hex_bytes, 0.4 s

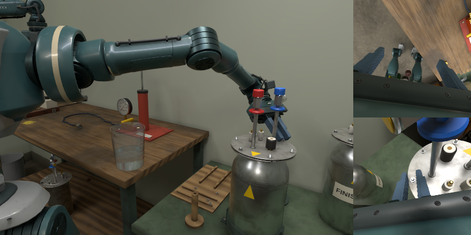R 311 250 637, 28 60 -75, -93 -1 -36, 17. L -549 56 982, 0 100 0, 99 0 11, 110. Base. Camera 1231, 0 29 96, 100 0 0

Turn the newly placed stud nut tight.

8017FD7F8A547F8628D85800800800800800800000800800800
